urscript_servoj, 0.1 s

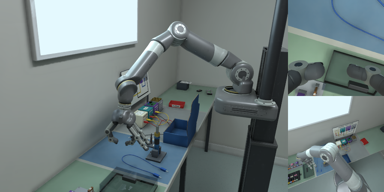R joints -12 57 39 88 -56 52 -137, 559 409 945, 5 10 -99, -99 -15 -6, 33, tips 0 -30 158, 30 125 157, 0 27 161, -30 124 158. Torso joints 870. Base. Camera 135 1336 1506, 31 -90 -30, -94 -33 2
servoj([-0.2088, 0.9878, 0.6812, 1.5296, -0.9792, 0.9103, -2.3913])
rq_move(200)
set_thumb([0.000, -0.030, 0.158])
set_index([0.030, 0.125, 0.157])
set_middle([0.000, 0.027, 0.161])
set_ring([-0.030, 0.124, 0.158])
set_torso([0.870])
set_base([0.000, 0.000, 0.0000])

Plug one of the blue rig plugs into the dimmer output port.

servoj([-0.1791, 0.9986, 0.7265, 1.6292, -0.9699, 0.8644, -2.4592])
rq_move(201)
set_thumb([0.000, -0.029, 0.158])
set_middle([0.000, 0.027, 0.160])
set_ring([-0.030, 0.125, 0.157])
set_base([0.000, 0.000, 0.0001])
